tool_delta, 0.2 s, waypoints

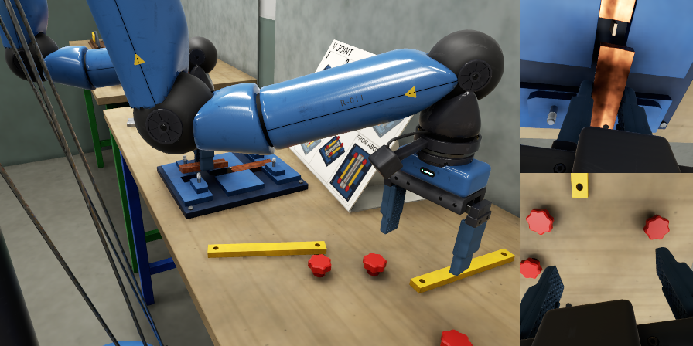R 213 322 441, 0 100 0, 59 0 -81, 94. L -119 394 823, 1 99 -14, 44 -13 -89, 27. Base. Camera 1303, 0 45 89, 100 -1 0

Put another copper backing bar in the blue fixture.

R500500500 L500499504500500500473 B500500500
